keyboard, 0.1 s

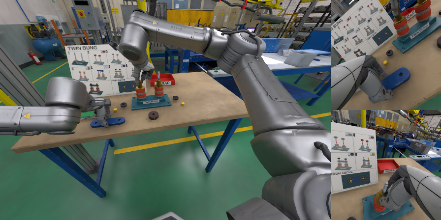R -127 239 527, -33 93 18, 47 0 88, 10, tips 15 30 134, 17 63 135, 7 49 68, -11 47 60. L -264 356 365, 0 100 0, 20 0 -98, 21, tips 14 -23 134, 17 -74 135, 7 -47 75, -11 -44 67. Base. Camera 371, 0 63 78, 100 0 0

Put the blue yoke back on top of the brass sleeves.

R> r1 x10 thumb -2 -6 1 index -1 7 2 L> r2 x15 thumb -1 0 0 ring 0 -1 -2
